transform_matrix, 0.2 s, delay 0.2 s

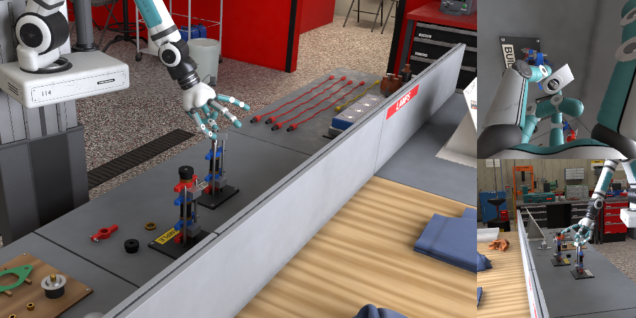R 461 311 1038, 40 31 -87, 80 -58 16, 91, tips 0 -27 147, 108 -35 132, 67 92 132, -12 16 147, 20 6 93. Camera 1576 -613 1670, -66 60 -44, 65 75 5
matrix: 0.452 0.800 0.395 0.461 0.756 -0.579 0.306 0.311 0.473 0.161 -0.866 1.038; gripper: 0.091; thumb: 0.000 -0.027 0.147; index: 0.108 -0.035 0.132; middle: 0.067 0.092 0.132; ring: -0.012 0.016 0.147; little: 0.020 0.006 0.093

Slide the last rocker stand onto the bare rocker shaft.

matrix: 0.410 0.769 0.490 0.459 0.701 -0.610 0.371 0.311 0.584 0.192 -0.789 1.037; gripper: 0.077; thumb: 0.000 -0.017 0.145; index: 0.109 -0.035 0.132; ring: -0.012 0.016 0.144; little: 0.020 0.007 0.093
